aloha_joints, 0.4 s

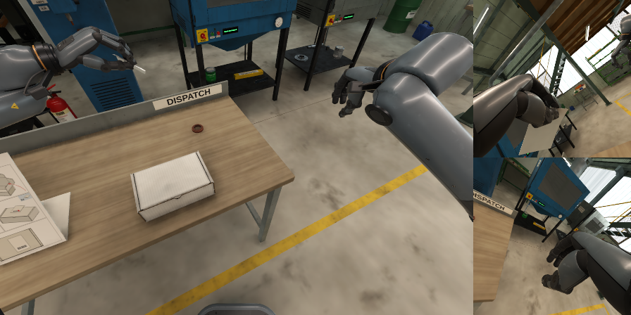R joints 22 59 -9 132 40 -85 45, 563 -263 1150, 21 0 -98, 98 -1 21, 26, tips 17 26 124, 25 68 124, 6 69 124, -15 69 121. L joints 47 89 -57 91 15 43 74, 635 269 1224, 44 -63 -64, -36 53 -77, 0, tips 17 -43 123, 24 -55 124, 6 -53 124, -13 -51 120. Torso joints 714. Base. Head 0 50. Camera 128 0 1465, 64 0 -77, 0 -100 0
[0.827, 1.558, -1.003, 1.592, 0.255, 0.743, 1.290, 0.00, 0.017, -0.043, 0.123, 0.024, -0.055, 0.124, 0.006, -0.053, 0.124, -0.013, -0.051, 0.120, 0.377, 1.036, -0.159, 2.297, 0.695, -1.477, 0.791, 0.27, 0.017, 0.026, 0.124, 0.025, 0.068, 0.124, 0.006, 0.069, 0.124, -0.015, 0.069, 0.121, 0.714, 0.000, 0.000, 0.000, 0.002, 0.872]

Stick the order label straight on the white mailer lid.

[0.828, 1.557, -1.003, 1.594, 0.253, 0.739, 1.290, 0.00, 0.019, -0.060, 0.116, 0.023, -0.040, 0.117, 0.006, -0.044, 0.119, -0.013, -0.049, 0.119, 0.374, 1.037, -0.156, 2.298, 0.695, -1.475, 0.790, 0.27, 0.017, 0.025, 0.124, 0.025, 0.068, 0.124, 0.006, 0.069, 0.124, -0.015, 0.069, 0.121, 0.714, 0.000, 0.000, 0.212, 0.002, 0.872]
